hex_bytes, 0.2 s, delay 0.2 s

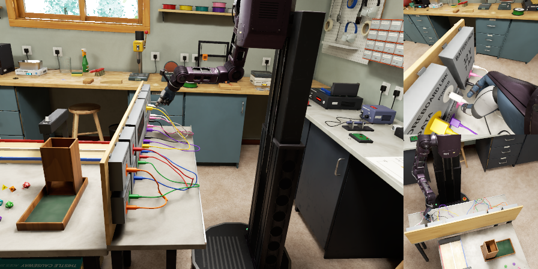R -197 423 1405, -56 75 -36, -8 39 92, 8, tips 13 25 104, 13 54 105, 5 37 62, -8 34 55, -18 33 50. Base. Camera 611, 2 38 93, 100 -6 0

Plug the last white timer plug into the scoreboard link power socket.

8067F8811800800800FED80081A8018007E5801800800800800800800800800800800800800
